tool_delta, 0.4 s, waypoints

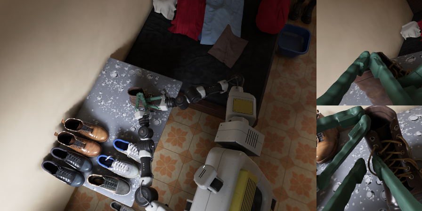R -133 1416 601, -92 36 17, 26 20 95, 12. L -167 1348 624, -17 -4 98, 69 71 15, 0. Camera 1540, -3 93 38, 100 4 0

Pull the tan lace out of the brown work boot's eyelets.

R507510476504503486503 L491506499499499500501
